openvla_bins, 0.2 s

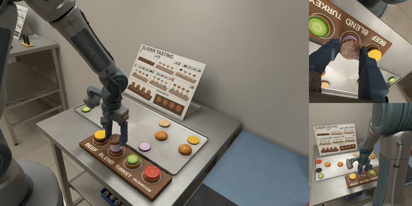R -172 127 846, -16 81 56, -89 -37 28, 52. Base. Camera 648, 6 -85 -52

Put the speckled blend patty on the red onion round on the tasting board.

129 132 128 128 128 128 130 128 128 128
